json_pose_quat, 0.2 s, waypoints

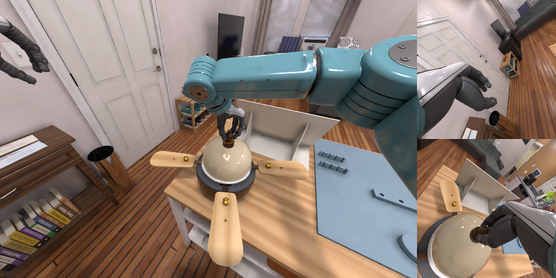R 540 -67 263, 0 0 -100, 54 -84 0, 17, tips 17 31 124, 22 63 126, 4 63 125. L 507 388 466, 34 1 -94, -94 -5 -34, 26, tips 15 -26 124, 21 -68 125, 5 -68 125. Base. Head 0 39. Camera 174 0 545, 78 0 -63, 0 -100 0
{"right": {"position": [0.540, -0.067, 0.263], "rotation": [0.001, -0.959, -0.282, 0.001], "gripper": 0.017, "thumb": [0.017, 0.031, 0.124], "index": [0.022, 0.063, 0.126], "middle": [0.004, 0.063, 0.125]}, "left": {"position": [0.507, 0.388, 0.466], "rotation": [0.124, -0.714, 0.678, -0.122], "gripper": 0.026, "thumb": [0.015, -0.026, 0.124], "index": [0.021, -0.068, 0.125], "middle": [0.005, -0.068, 0.125]}, "base": [0.000, 0.000, 0.000], "head": [0.000, 0.681]}

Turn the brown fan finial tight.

{"right": {"rotation": [0.001, -0.957, -0.290, 0.002], "gripper": 0.003, "thumb": [0.017, 0.035, 0.123], "index": [0.021, 0.059, 0.125], "middle": [0.004, 0.061, 0.125]}, "left": {"middle": [0.005, -0.067, 0.125]}, "head": [-0.001, 0.682]}
